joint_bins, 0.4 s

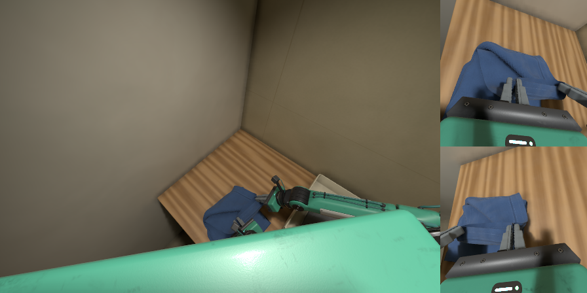R joints 9 62 -61 111 40 -22 11, 390 -241 99, 37 52 -77, 69 -71 -14, 5. L joints 7 -2 -84 90 -37 -97 112, 303 -117 102, 67 16 -72, 45 -87 22, 9. Torso joints 891. Base. Head -9 52. Camera 128 -14 875, 61 -9 -79, -15 -99 0

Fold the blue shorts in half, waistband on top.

124 129 124 122 128 133 126 0 123 122 125 114 124 133 136 10 128 128 128 128 128 128
